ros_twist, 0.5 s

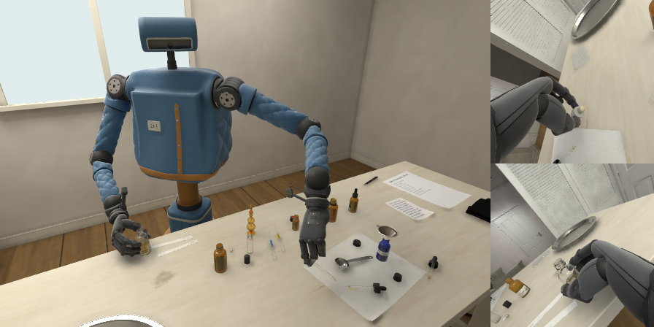R 457 79 948, 1 95 -30, 100 0 1, 32, tips 18 22 124, 26 69 125, 6 70 125, -14 67 121. L 425 622 988, 6 22 -97, -99 13 -3, 6, tips 16 -31 123, 25 -62 125, 6 -45 64, -14 -43 56. Camera 1040 618 1537, -87 -27 -40, -29 96 -1

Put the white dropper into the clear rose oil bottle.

right_twist: {linear: {x: 0.000, y: 0.000, z: 0.000}, angular: {x: 0.00, y: 0.00, z: 0.00}}
right_gripper: {position: 0.017}
right_thumb: {thumb_x: 0.000, thumb_y: 0.000, thumb_z: 0.000}
right_index: {index_x: 0.000, index_y: 0.000, index_z: 0.000}
right_middle: {middle_x: 0.000, middle_y: 0.000, middle_z: 0.000}
right_ring: {ring_x: 0.000, ring_y: 0.000, ring_z: 0.000}
left_twist: {linear: {x: 0.021, y: -0.221, z: 0.082}, angular: {x: -0.55, y: 0.25, z: -0.07}}
left_gripper: {position: 0.000}
left_thumb: {thumb_x: 0.000, thumb_y: 0.000, thumb_z: 0.000}
left_index: {index_x: 0.000, index_y: 0.000, index_z: 0.000}
left_middle: {middle_x: 0.000, middle_y: 0.000, middle_z: 0.000}
left_ring: {ring_x: 0.000, ring_y: 0.000, ring_z: 0.000}
